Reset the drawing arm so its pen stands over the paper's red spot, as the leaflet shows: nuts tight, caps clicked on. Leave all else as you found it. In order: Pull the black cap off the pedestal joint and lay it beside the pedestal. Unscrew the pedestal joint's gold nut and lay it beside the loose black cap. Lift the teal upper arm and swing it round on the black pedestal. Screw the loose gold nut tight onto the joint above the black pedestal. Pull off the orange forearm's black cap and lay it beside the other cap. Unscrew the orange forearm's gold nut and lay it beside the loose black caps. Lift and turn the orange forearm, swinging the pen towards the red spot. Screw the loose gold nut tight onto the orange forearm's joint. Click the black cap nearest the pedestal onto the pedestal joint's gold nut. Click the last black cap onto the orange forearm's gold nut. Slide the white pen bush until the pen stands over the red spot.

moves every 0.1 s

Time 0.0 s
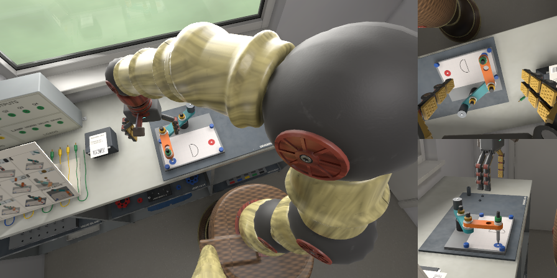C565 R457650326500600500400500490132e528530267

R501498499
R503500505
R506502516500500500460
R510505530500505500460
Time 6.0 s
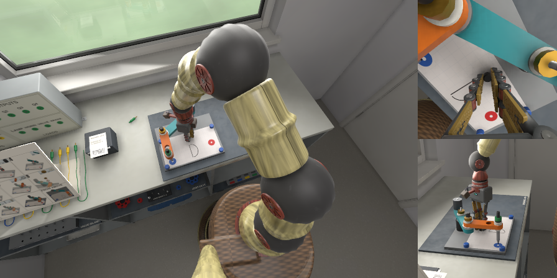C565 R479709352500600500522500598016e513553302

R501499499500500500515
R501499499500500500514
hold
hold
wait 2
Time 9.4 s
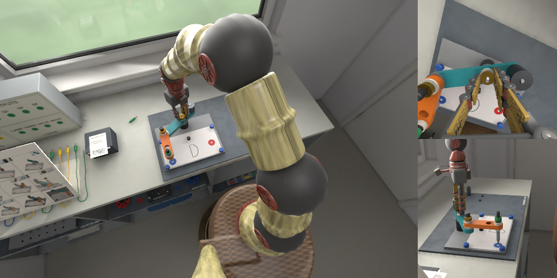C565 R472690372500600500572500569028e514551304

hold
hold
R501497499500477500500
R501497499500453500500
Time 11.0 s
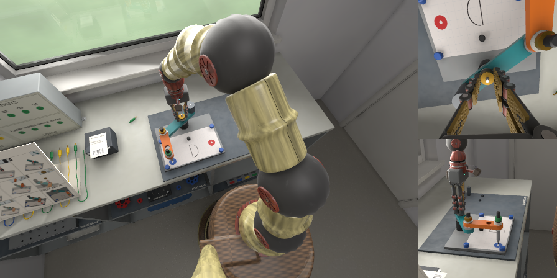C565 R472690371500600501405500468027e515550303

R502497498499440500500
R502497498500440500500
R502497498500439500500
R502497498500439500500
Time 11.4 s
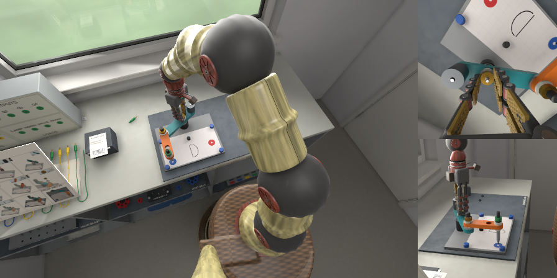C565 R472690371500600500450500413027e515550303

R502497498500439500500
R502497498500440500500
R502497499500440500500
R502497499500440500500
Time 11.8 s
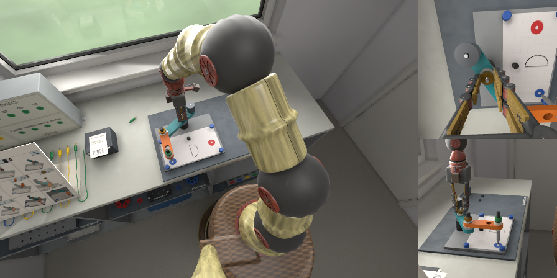C565 R472690371500600500531500405027e515551303

R502497499500439500500
R502497499500439500500
R502497499500439500500
R502497499500440500500
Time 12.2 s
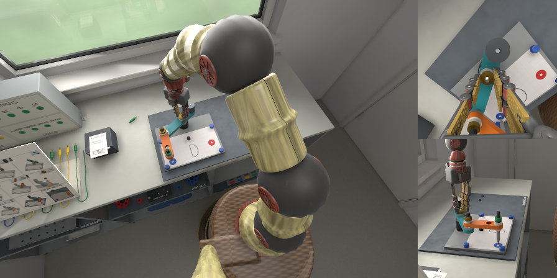C565 R473689372500600500595500469027e515551303

R502497499500440500500
R502497499500443500515
R502497499500462500509
hold
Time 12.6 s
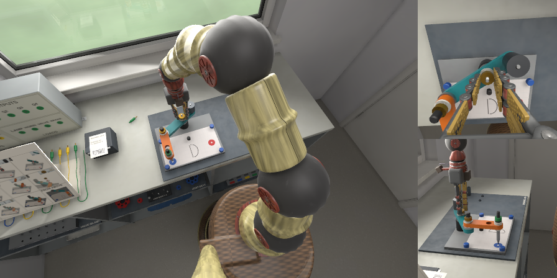C565 R473689372501600500595500533029e515551303

hold
R501498499
hold
R500499499500504501500
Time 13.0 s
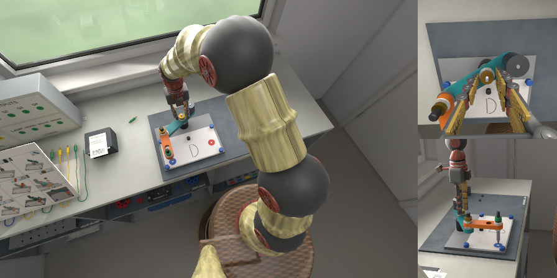C565 R472689372501600500595500532036e514551304

R501498499500523501500
R502498499500545500500
R502498499500557499500
R501499499500560500500
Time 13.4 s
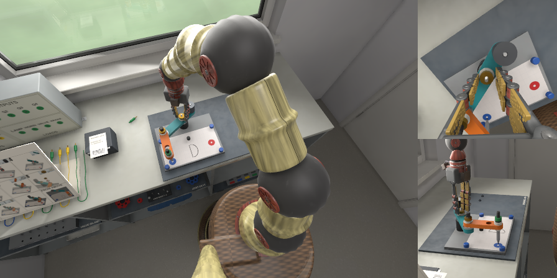C565 R472689372500600500596500473036e514551304

R500498499500561500500
R501498499500561500500
R501498499500560499500
R501499499500560500500
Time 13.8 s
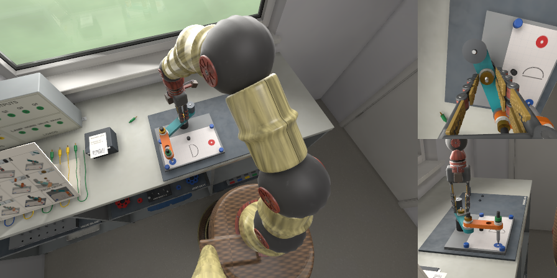C565 R472689372500600500544500410036e514551304

R501498499500560500500
R502498499500560500500
R502498499500560500500
R501498499500561500500
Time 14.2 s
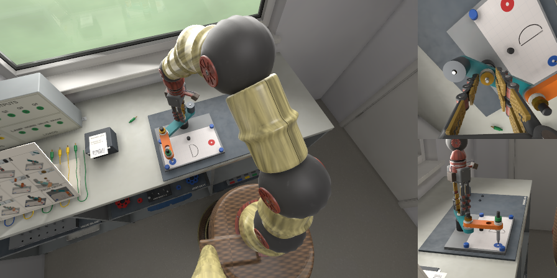C565 R472689372500600500463500407036e515551303

R501498499500561500500
R501498499500560500500
R501498499500560500500
R501498499500560500500
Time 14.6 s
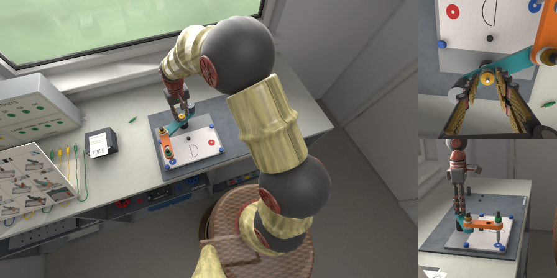C565 R472689372500600500406500465036e515551303

R501498499500561500500
R501498499500561500500
R501498499500560500500
R501498499500560500500
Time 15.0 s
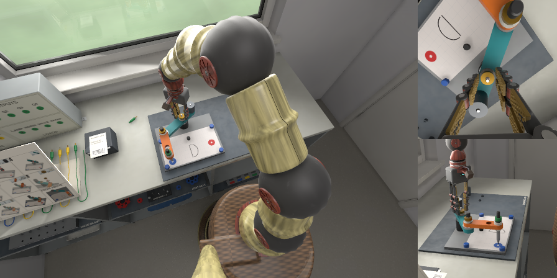C565 R472689372500600500411500546036e514551303

R501499499500560500500
R501498499500561500500
R502498499500561500500
R502498499500560500500
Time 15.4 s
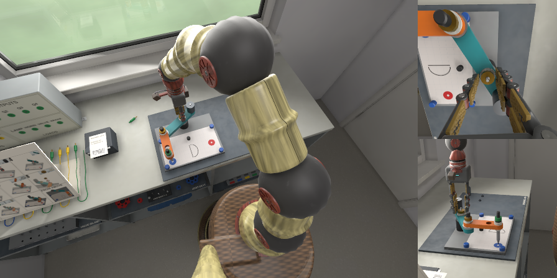C565 R473689372501600500475500597036e514551303

R501499499500560500500
R501498499500560500483
R501498499501560500500
R501498499501557500500
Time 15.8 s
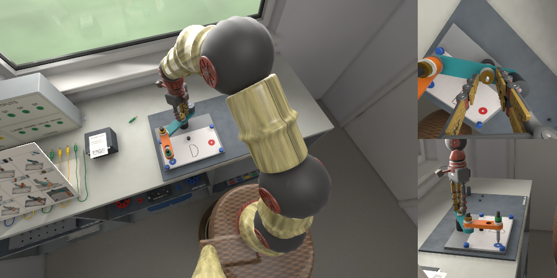C565 R473689372501600500545500589036e515551303

R501499498500538500500
R501498499
hold
Re497498505
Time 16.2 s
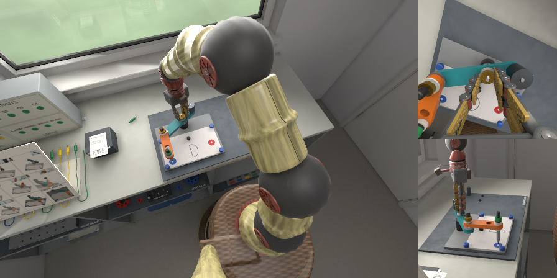C565 R472689372500600499572500569028e515551304

hold
hold
hold
R501498500501477500500
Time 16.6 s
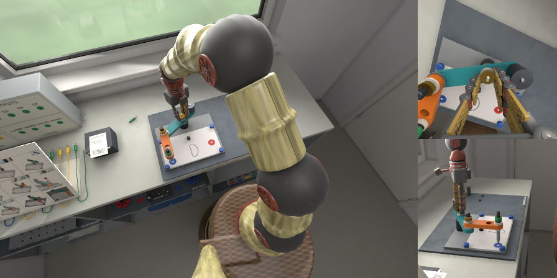C565 R473689372500600499572500569027e514551304

R501498500501454501500
R501498500500440501500
R501498500500439501500
R501498499500439500500
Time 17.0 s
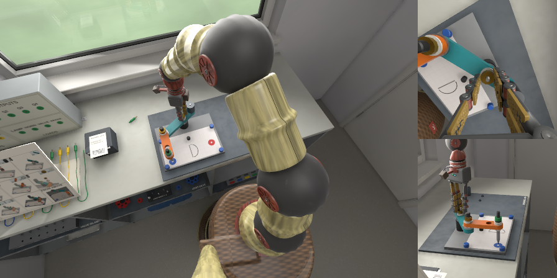C565 R472689372500600500510500600027e514551304

R501498499500439500500
R501498499500440500500
R501498499500440501500
R501498499500439501500
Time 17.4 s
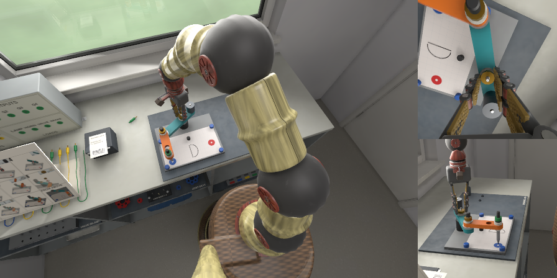C565 R472689372500600500425500567027e514551303

R501498498500439501500
R501498498500439500500
R501498498500440500500
R501498498500440500500
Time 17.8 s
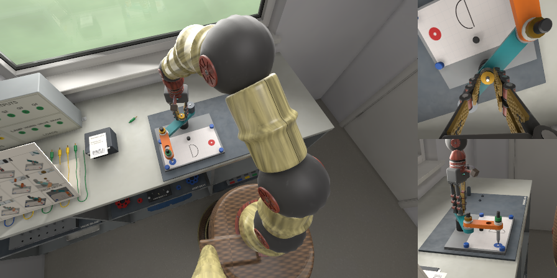C565 R472689372500600500401500489027e514551303

R501498497500440500500
R501498497500439500500
R502498497500439500500
R502498497499439500500
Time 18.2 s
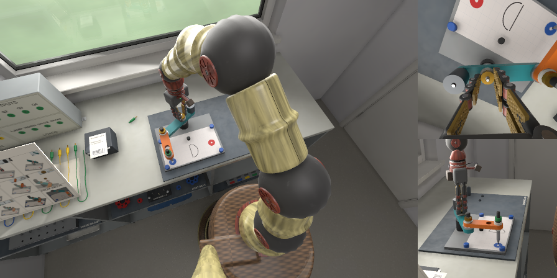C565 R472689372500600501442500419027e515550303

R502498497499440500500
R502498497500440500500
R502498498500440500500
R503498498500439500500
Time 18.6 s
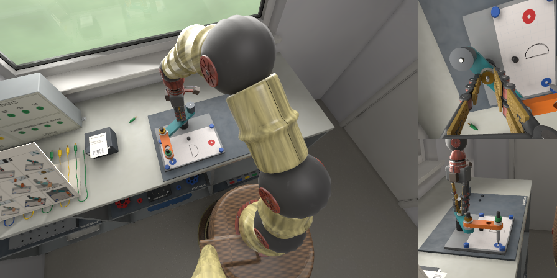C565 R472689372499600500521500402027e515551303

R503498498500439499500
R503498498500439499500
R503498498500440500500
R503498499500440500500
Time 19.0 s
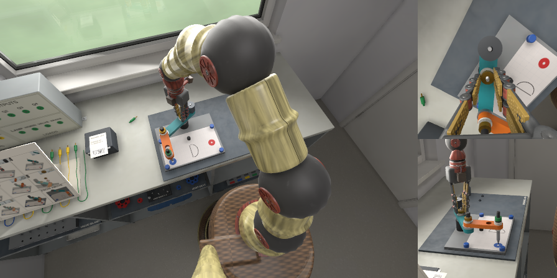C565 R472689372500600500587500450027e515551303

R503498499500440500500
R503498499501439500500
R502498499501443500515
R502498499500463500509
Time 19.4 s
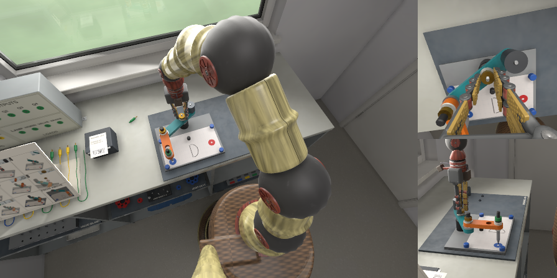C565 R472689372500600500596500527027e515551303

R502498500500484500500
hold
Re497498505
hold
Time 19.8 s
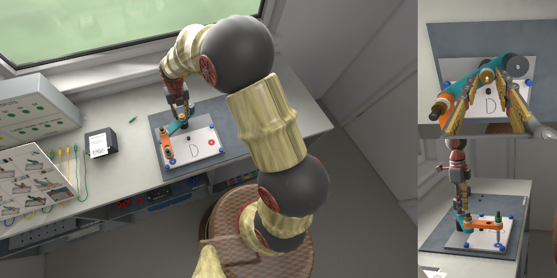C565 R472689372500600500594500533036e514551304

R501498499500504500500
R501498498500524500500
R501498498500545500500
R501498499500558500500
